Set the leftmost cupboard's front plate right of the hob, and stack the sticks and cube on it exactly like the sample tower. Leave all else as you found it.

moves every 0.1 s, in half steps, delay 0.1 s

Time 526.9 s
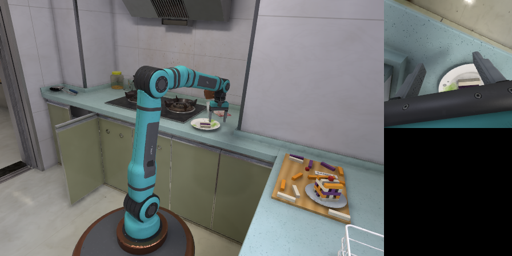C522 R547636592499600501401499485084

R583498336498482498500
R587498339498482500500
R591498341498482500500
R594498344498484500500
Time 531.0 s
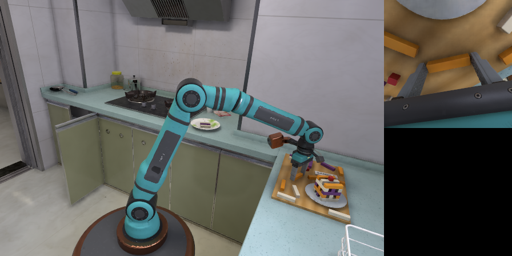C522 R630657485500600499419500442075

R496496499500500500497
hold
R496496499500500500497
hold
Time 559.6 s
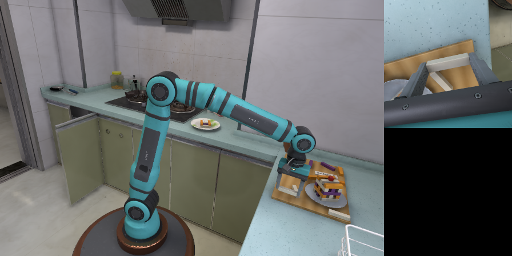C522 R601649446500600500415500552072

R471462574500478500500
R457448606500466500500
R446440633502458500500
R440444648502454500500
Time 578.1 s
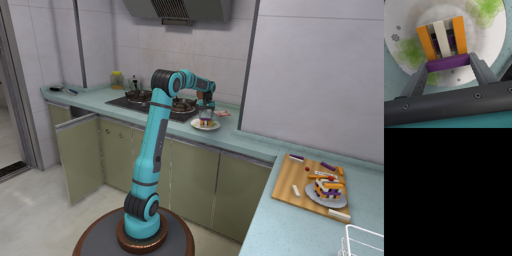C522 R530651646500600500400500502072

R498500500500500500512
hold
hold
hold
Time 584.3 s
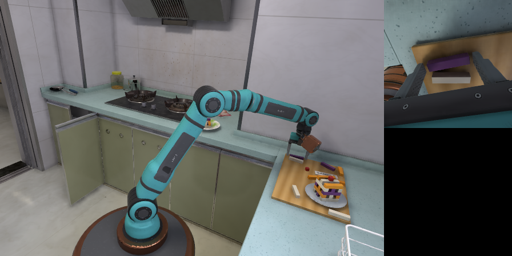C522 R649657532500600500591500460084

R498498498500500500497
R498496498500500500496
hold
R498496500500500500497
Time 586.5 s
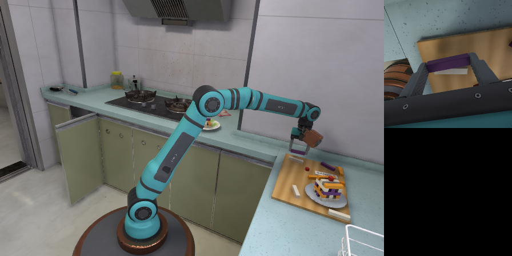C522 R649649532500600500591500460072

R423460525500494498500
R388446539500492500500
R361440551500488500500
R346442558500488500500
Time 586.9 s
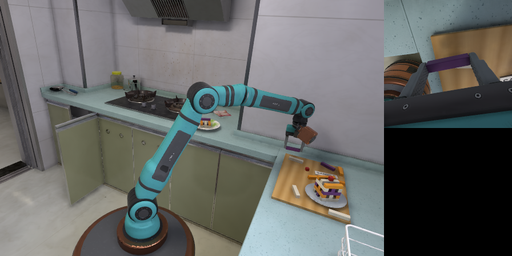C522 R637644536500600500593500462072

R341452564500488500500
R338464567500488500500
R339478573500488502500
R338486577500488502500
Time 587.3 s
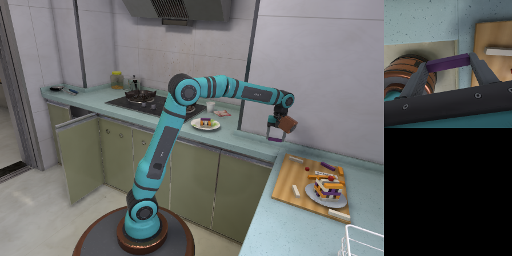C522 R613637546501600500595499468072

R339492584500486502500
R341496588500486500500
R343496594502486500500
R349498599502488500500
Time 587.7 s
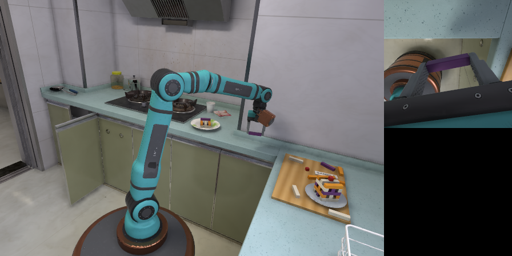C522 R588636560501600499597499475072

R354498606502488502500
R359498611500488502500
R364498618500486502500
R369498623502486502500
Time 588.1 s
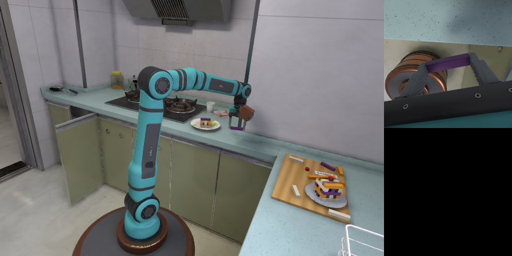C522 R565636577501600499598499482072

R377498633502486502500
R385500638502488500500
R393504646502488500500
R403508651502488500500
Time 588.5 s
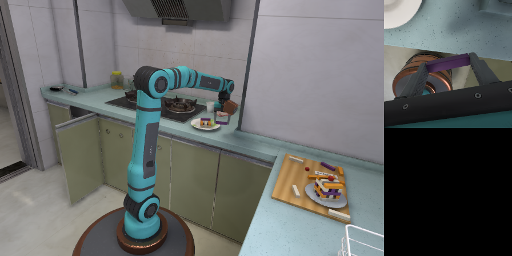C522 R546636597501600499599499489072

R417510650502488502500
R431512642502488502500
R447512619502490502500
R461510595502492500500
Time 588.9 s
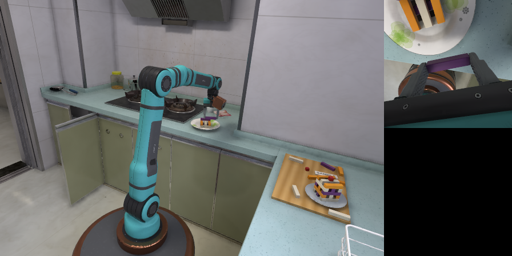C522 R534638620500600500600500495072

R477506563
R487502540
R495500519
hold
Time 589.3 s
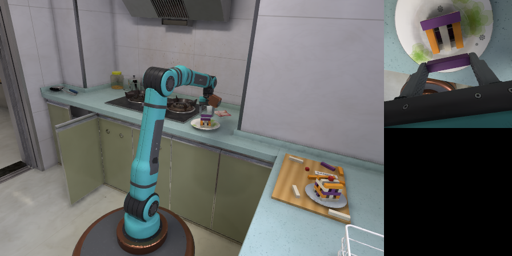C522 R530639631500600500600500498072

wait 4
R500498498
hold
hold
R500510498
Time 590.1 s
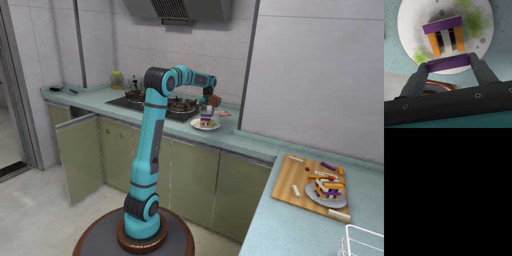C522 R530639632500600500600500498072

R500522498
R502540498
R502550498
R500552498
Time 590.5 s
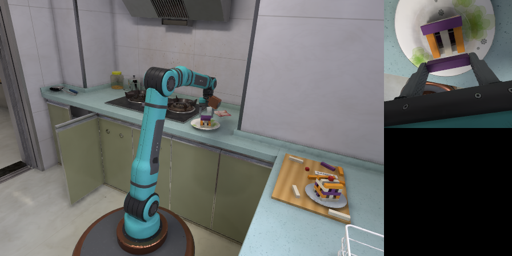C522 R530643632500600500600500498072

R498546498
R498532498
R498520498
hold
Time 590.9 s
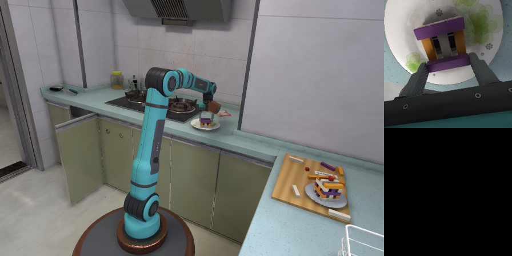C522 R530651631500600500600500498072

hold
hold
R500498500500500500511
hold
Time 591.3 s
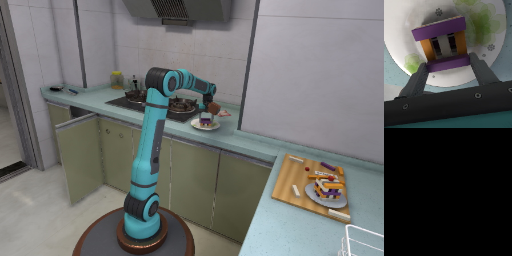C522 R530651631500600500600500498073

hold
hold
R498496498
R498488498
R499474496
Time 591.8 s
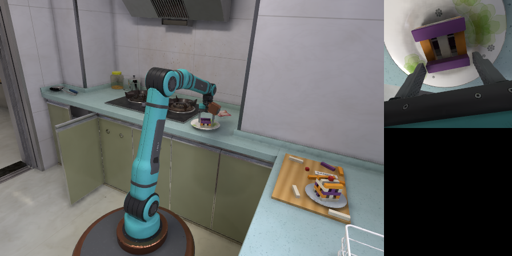C522 R530651632500600500600500498083

R504454489500498500500
R510438475500496500500
R528434444500490500500
R548440413500484500500
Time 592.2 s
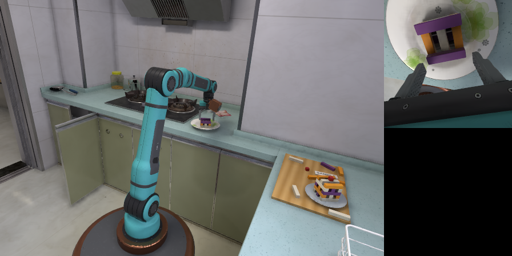C522 R531645630500600500600500499083

R567452382500478500500
R581464364500476500500
R590476357500474500500
R596482354498474500500
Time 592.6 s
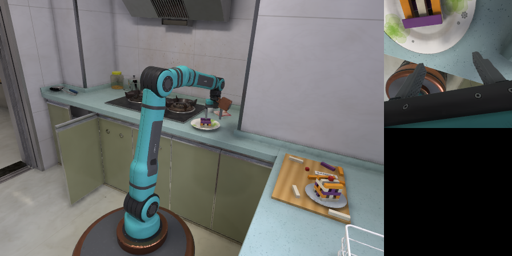C522 R543637609499600501599500512083

R604488358498472498500
R610492359498472498500
R615496362498472498500
R619496364498472498500
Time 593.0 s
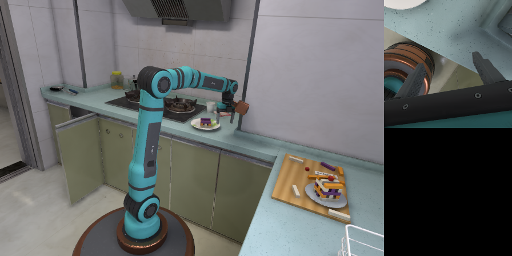C522 R560636587499600501596500527083

R622498369498472498500
R626498374500472498500
R631498379500472498500
R634498381498472498500
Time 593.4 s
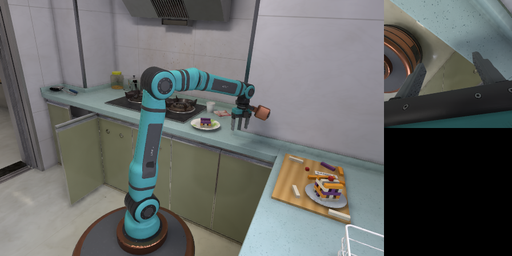C522 R579636567499600501591500542083

R638500386498472498500
R639500388498472498500
R643500391498472498500
R646498394498472498500
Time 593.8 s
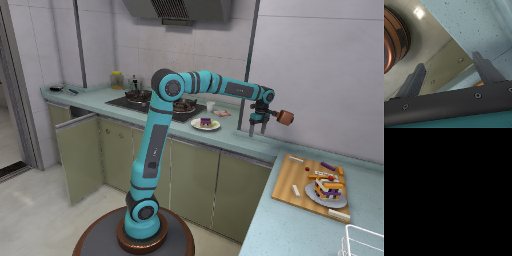C522 R601636549500600501583500556083

R650498398498472498500
R651498403500472500500
R653498405500472500500
R654500407500472500500
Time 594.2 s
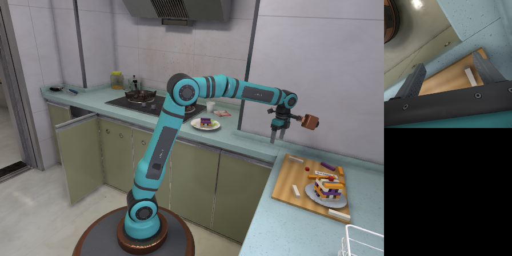C522 R625636533499600501573500568083

R656500409498472498500
R657500414498472498500
R657504416498472498500
R658508420500474498500
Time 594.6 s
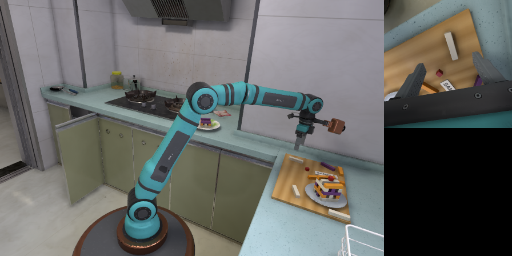C522 R650636519499600500562500579083

R656518422500474498500
R653524427500474498500
R642532433500476498500
R628534441500478498500
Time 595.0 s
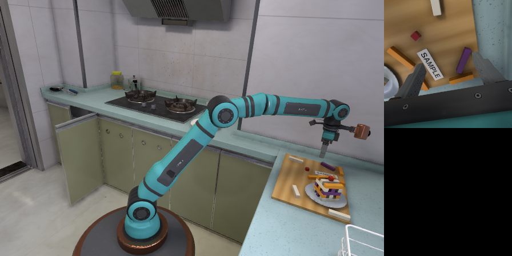C522 R674639507500600500550500587083

R606532453500482500500
R581526463500486500500
R555518477500490500500
R533508485
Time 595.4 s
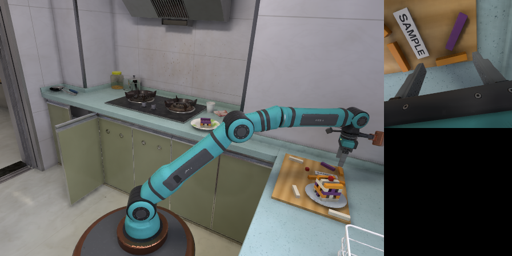C522 R689644501499600500542500591083

hold
R505500497
hold
hold
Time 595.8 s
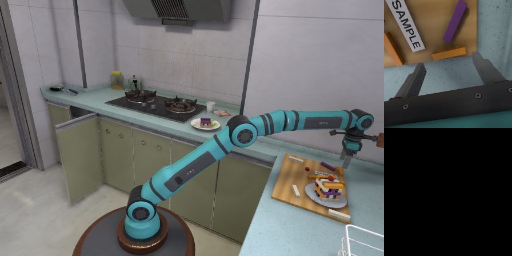C522 R692645500500600500541500591083

hold
hold
R496494499
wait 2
R498510500
R500528500
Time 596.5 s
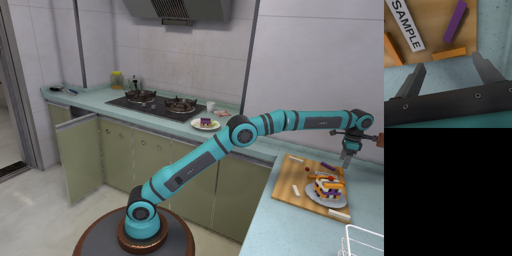C522 R691645500500600500541500591083

R500548502
R498558502
R498552500
R498538500
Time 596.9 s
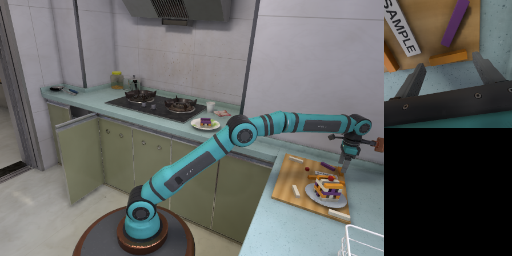C522 R692653500499600500541500591083

R498520498
hold
hold
R498496500500500498497
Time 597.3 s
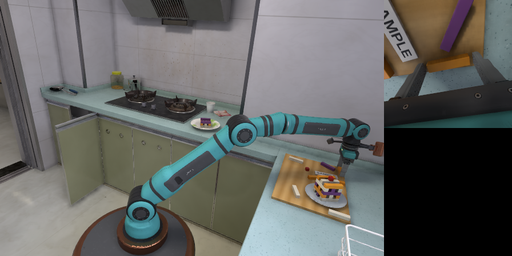C522 R692657500500600500541500591083

R498496500
R498496500500500500497
hold
R498496500500500500497
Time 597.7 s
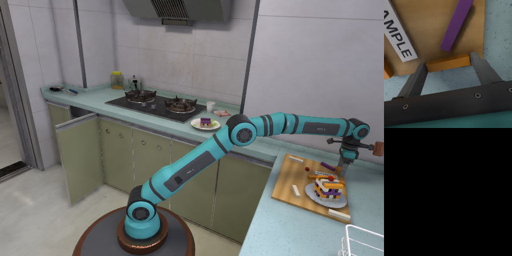C522 R692657500500600500541500591077

hold
R496496499500500500497
hold
R498498500500500500497
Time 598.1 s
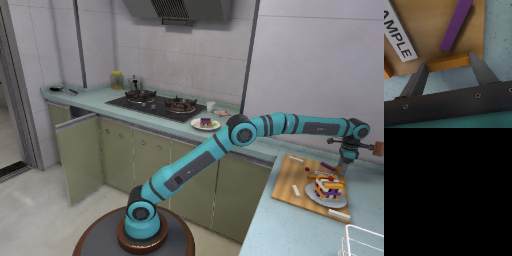C522 R692657500500600500541500591071

R498496500
R498494500
R498480498
R498466498
R496452497500500500497
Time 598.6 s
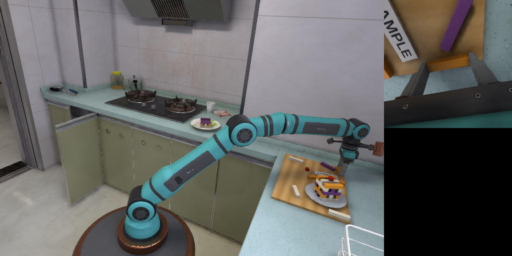C522 R692656500500600500541500591070

R496450499500500500508
R496462499
R498476500
hold
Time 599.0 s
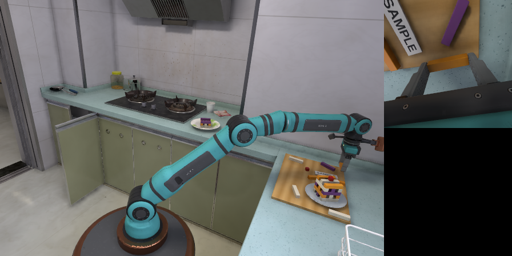C522 R692649500500600500541500591069

hold
hold
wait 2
R481488507500502500500
R461478515500506500500
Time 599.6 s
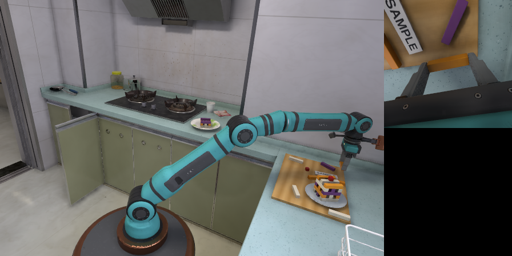C522 R692649500500600500541500591069

R425460532500512498500
R392448546500516498500
R366442560500522500500
R350442569500524500500
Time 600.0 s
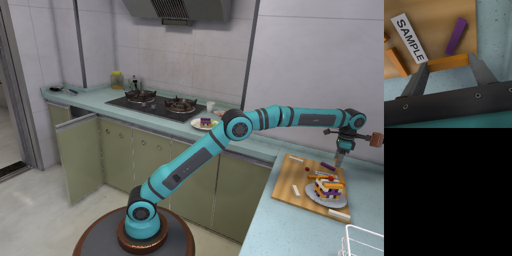C522 R683645504500600500546500589069

R343454572500526500500
R341464576500526500500
R340476580500526500500
R341484584500526502500
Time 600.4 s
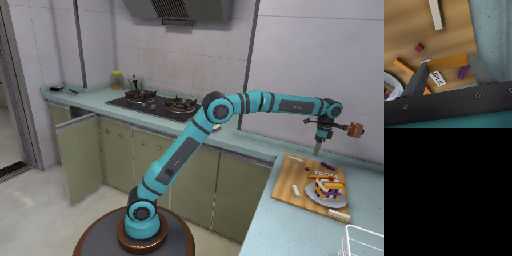C522 R657637517501600500559500581069

R343492586500528502500
R342494588500528502500
R344496591500528500500
R345496595502526500500
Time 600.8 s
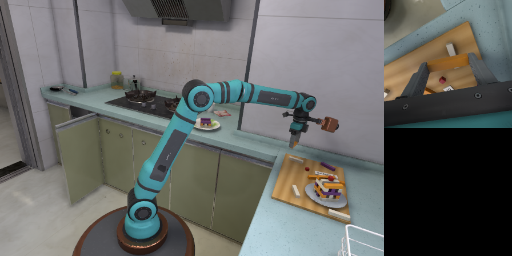C522 R632636531500600500571500571069

R347496597502526500500
R348496601502526500500
R352496604500528500500
R354496606500528502500
